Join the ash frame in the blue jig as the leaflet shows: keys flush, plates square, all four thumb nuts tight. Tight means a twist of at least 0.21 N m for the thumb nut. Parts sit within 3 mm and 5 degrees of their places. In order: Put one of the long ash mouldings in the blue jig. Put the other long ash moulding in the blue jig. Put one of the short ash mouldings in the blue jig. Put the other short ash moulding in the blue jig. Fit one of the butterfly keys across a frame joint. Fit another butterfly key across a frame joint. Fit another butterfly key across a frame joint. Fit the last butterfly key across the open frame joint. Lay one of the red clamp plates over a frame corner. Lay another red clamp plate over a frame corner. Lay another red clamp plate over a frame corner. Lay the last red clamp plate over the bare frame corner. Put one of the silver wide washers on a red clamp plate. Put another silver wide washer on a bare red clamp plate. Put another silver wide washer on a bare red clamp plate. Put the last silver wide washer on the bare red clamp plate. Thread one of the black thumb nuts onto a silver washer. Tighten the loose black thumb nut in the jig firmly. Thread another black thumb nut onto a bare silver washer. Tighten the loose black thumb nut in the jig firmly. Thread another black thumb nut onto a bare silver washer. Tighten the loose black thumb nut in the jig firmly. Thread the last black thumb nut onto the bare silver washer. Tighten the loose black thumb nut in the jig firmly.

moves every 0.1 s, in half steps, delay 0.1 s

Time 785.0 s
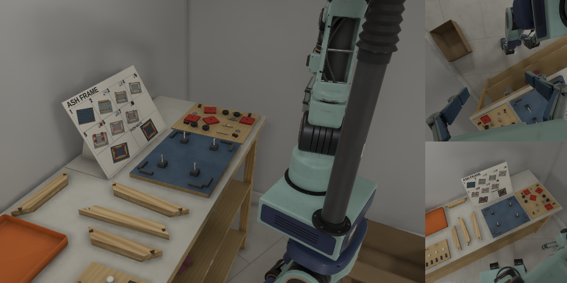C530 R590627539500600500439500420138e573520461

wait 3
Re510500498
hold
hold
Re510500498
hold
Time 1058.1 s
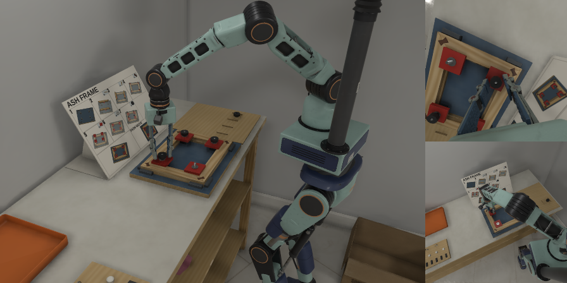C530 R461673529501600500414501449038e534555520

R501500502498386501500
R501500502500384500500
R500500500500382500500
R498500501500382500500
R501500502500382500500
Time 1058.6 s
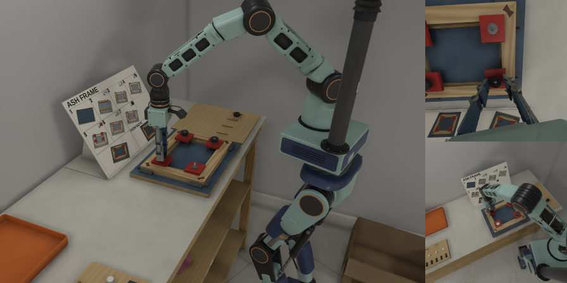C530 R461673529501600499507499400038e533552530

R501500502500382500500
R500502500500382500500
R500502500500382500500e495500530
R500500500500384500500
R500500500500384500500
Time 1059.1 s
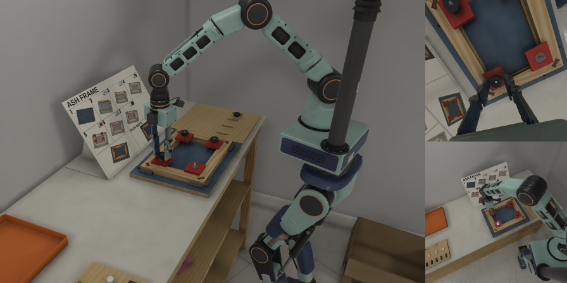C530 R461673529500600500593499463038e532551539

R501500502499384498500
R501502502499386498500
R500502500500384500500
R500500500498382501500
R500500500497386499500e498506531
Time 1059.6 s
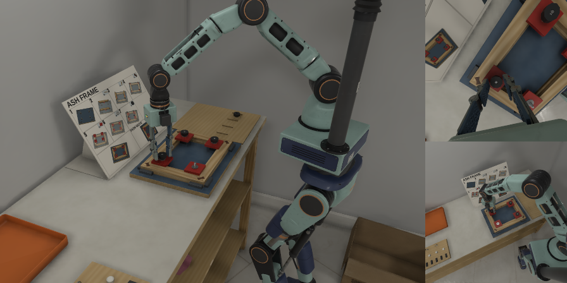C530 R461673529501600499573500568038e530553550

R501500502500392500500
R499500498500434500500
R500500500500478500500
hold
R502500499500500500500
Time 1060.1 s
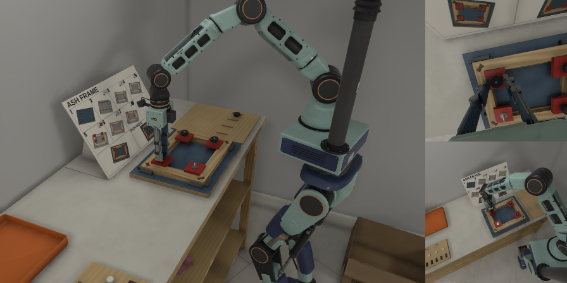C530 R461673530501600500529500596038e530554554

R502500499500508500487
R500500500500550500500
R500500500500594500500
R500500500500614500500
R500500500500618500500
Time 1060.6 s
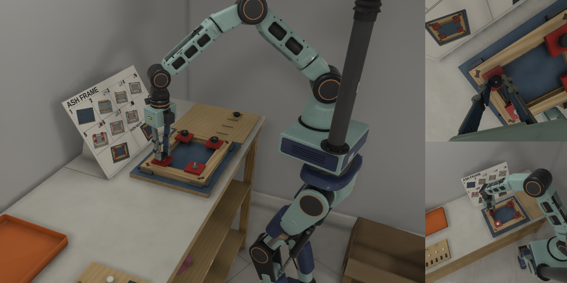C530 R461673530501600499578500562029e530552549

R500500500500616500500
R500498500502616499500
R499498498502616499500e505496455
R499498498502616499500
R499498498502616499500
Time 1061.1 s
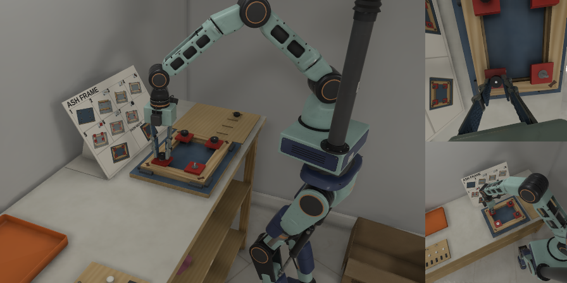C530 R461673530501600499590499457029e532551539

R499498498500618500500
R499498498500616500500
R501498497500616500500
R501498497500618500500e506506456
R501498497502618499500
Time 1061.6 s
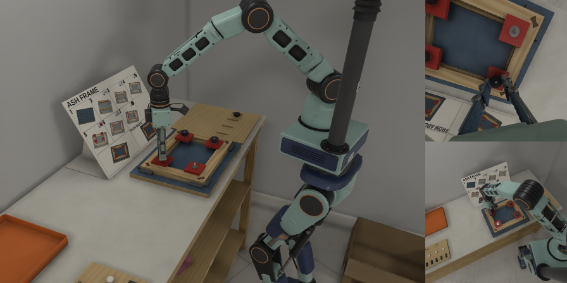C530 R461673530501600499500499400029e533552529

R500496496502616499500
R500496496500616500500
R500496496500616500500
R500496496500616500500
R500496494500616500500
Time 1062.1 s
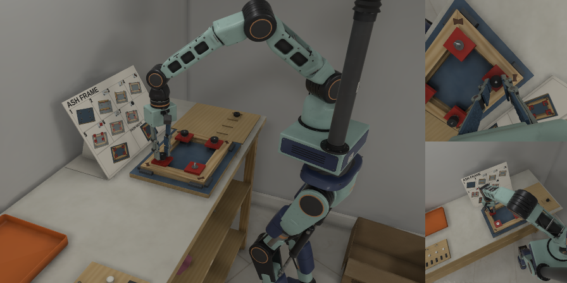C530 R461673530501600499410500456029e534555520

R500496494500618500500e505516459
R500496494500614500500
R500496494500616500500
R500496494500618500500
R499496492500598500510
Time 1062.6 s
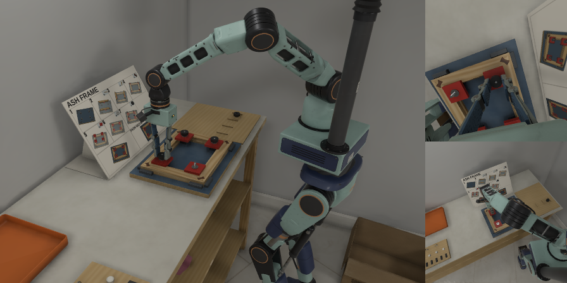C530 R461674530501600500422501562029e535560510

R499496492500516500509e502504490
R500498496500430500500e499490513
R500502504500392500500
R500502504498382501500
R501500502498382501500
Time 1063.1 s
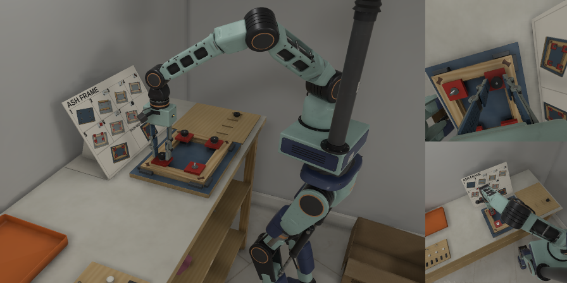C530 R461673529501600499401501515038e534558514

R503498501500382500500
R501500502500382500500e498488531
R500500500500384500500
R500502500500384500500
R501500502500384500500
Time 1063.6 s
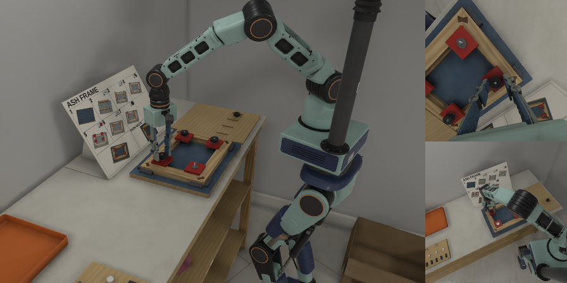C530 R461673529501600500443500418038e533554523

R501500502500382500500
R500500500500384500500
R500500500500382500500
R499500503500382500500e497496534
R501500502499384498500
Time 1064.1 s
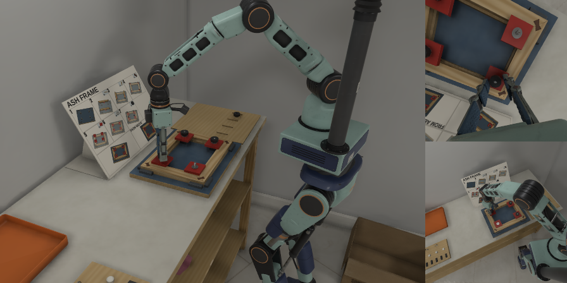C530 R461673530500600500550500413038e532552534

R500500500499382498500
R500500500498384501500
R500502500498382501500
R500502500500384500500e495502530
R500502500500382500500
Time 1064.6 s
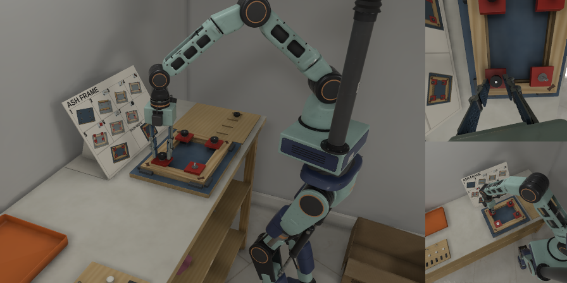C530 R461673530501600499600499507038e531552544

R500500500500384500500
R501500502500386500500
R501500502500382500500
R501502502499384498500
R500502500499386498500
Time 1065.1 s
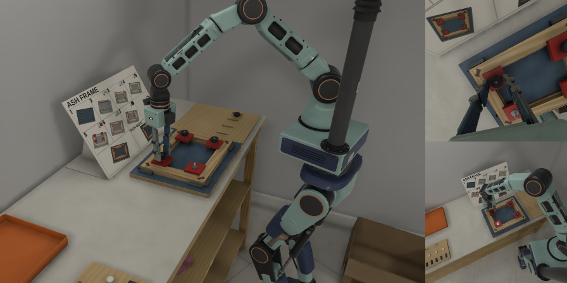C530 R461673530501600500536500593038e529554554

R500500500500392500500e496508528
R500500500498434501500
hold
R500500500500498500500
hold
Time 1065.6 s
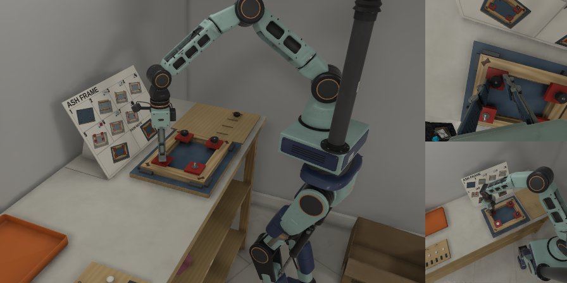C530 R461673530501600499485501599038e529555558

R502500499500508500487
R500502500500550500500
R500500500500594500500
R500498500500614500500
R500498500500618500500
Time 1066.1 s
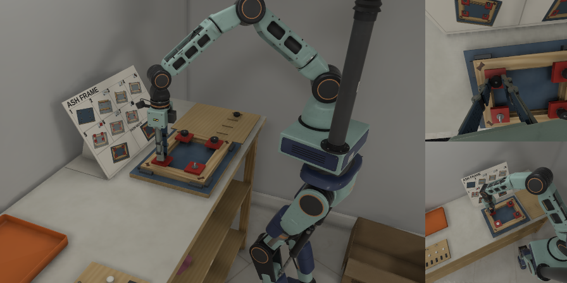C530 R461673530501600499543501590029e530554554

R500498500500616500500e506492456
R500498500502616499500
R500498500502618499500
R500498500502616499500
R500496500502616499500
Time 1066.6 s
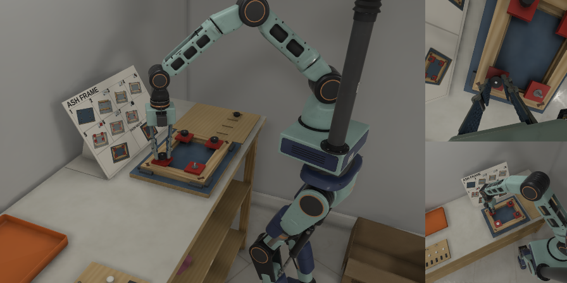C530 R461674530501600499600499500029e531552543

R499496498502616499500
R499496498502616499500
R499496498500618500500
R499496498500616500500e507500458
R501496497500618500500
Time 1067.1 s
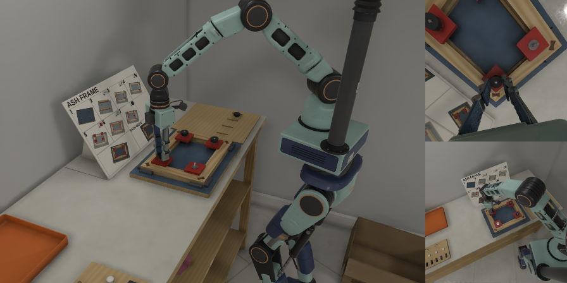C530 R461674530501600499544498410029e532552533

R501496497502618499500
R501496497502616499500
R500496496500616500500
R500496496500618500500
R500496496500618500500
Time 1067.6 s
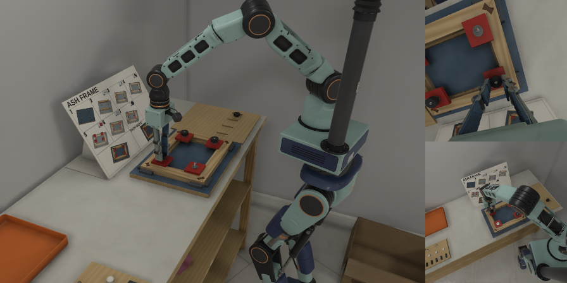C530 R461674530501600499438500422029e533554524

R500496496500616500500e506512456
R500494494500616500500
R500494494502616499500
R500494494500618500500
R500496494500616500500
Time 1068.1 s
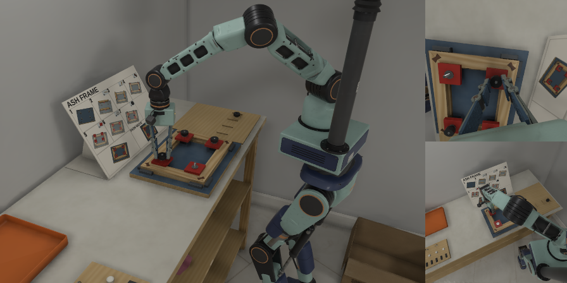C530 R461674530501600500402501521029e534558513

R500496494500618500500
R500500500500474500500
hold
hold
hold
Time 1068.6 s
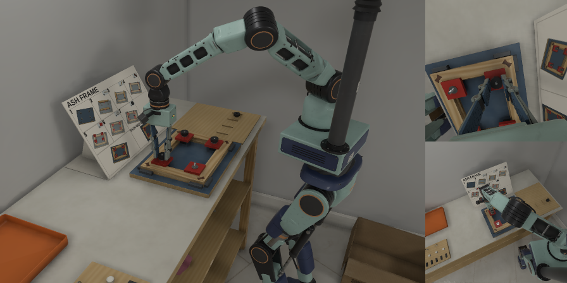C530 R461674530501600499405501531029e534558513

hold
R502500504500516500490
R502500504500530500500
R503500503502534499500
R503500503502534499500
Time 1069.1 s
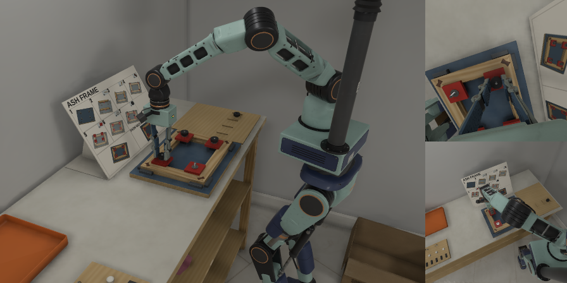C530 R461674530501600499411501546029e534559512

R503500503502528499500
R503500503502520499500e501508487
R503500503502516499500
R500500500500498500500
hold
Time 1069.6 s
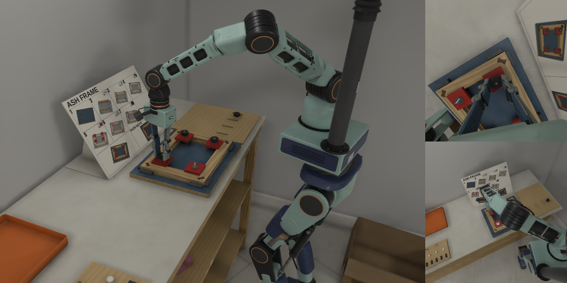C530 R461674530501600499418501558029e534560510

hold
hold
hold
R500500500500498500511
hold
hold
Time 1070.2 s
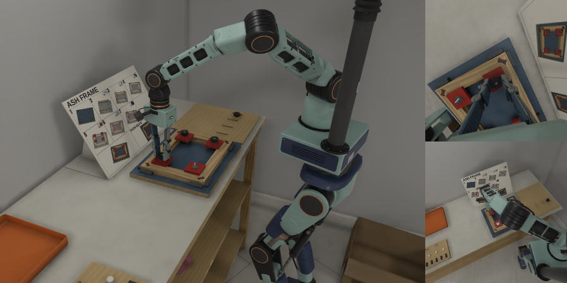C530 R461674530500600499418501557038e534560510

hold
R503496501500498500500
R510476513500488500500
R522460532500474500500
R542464565500448500500
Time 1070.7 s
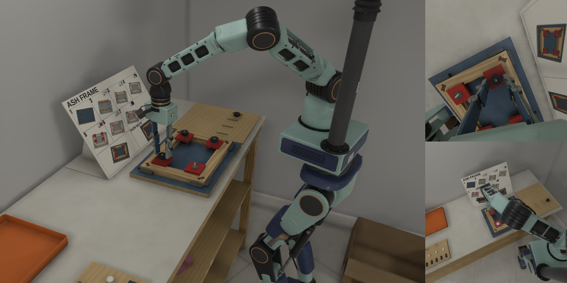C530 R463669533500600499412501548040e537555513

R561482594500424500500
R569496603500414500500
R572500606500412500500
R572500606502410499500
R573500608502410499500
